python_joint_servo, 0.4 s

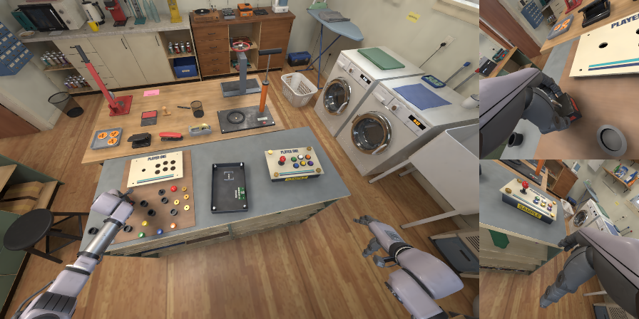R joints -30 65 126 28 -50 44, 399 -420 194, 0 0 -100, 100 0 0, 96, tips 15 -12 123, 26 105 124, 5 106 125, -16 106 122, -40 102 103. L joints -11 42 82 6 -58 75, 370 642 52, 0 0 -100, -43 -90 0, 40, tips 15 -19 124, 23 -74 125, 5 -75 125, -11 -40 63, -27 -38 57. Torso joints 775. Base. Head 11 57. Camera 228 14 855, 53 11 -84, 20 -98 0
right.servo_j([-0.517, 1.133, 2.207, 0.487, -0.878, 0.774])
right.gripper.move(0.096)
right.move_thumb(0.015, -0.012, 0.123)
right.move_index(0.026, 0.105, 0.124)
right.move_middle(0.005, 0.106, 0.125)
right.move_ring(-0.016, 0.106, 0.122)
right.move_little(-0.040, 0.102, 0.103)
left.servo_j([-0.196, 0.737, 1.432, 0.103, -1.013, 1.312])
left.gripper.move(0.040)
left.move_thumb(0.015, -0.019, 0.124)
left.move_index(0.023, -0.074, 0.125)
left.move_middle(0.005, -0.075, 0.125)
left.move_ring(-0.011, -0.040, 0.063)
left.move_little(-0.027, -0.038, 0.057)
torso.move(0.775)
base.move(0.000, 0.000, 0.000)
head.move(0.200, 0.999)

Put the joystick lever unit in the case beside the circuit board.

right.servo_j([-0.516, 1.130, 2.207, 0.487, -0.880, 0.772])
left.servo_j([-0.242, 0.806, 1.515, 0.157, -1.048, 1.333])
left.gripper.move(0.025)
left.move_thumb(0.018, -0.047, 0.116)
left.move_index(0.022, -0.059, 0.122)
left.move_middle(0.005, -0.060, 0.121)
left.move_ring(-0.011, -0.040, 0.058)
left.move_little(-0.027, -0.038, 0.054)
head.move(0.197, 1.000)
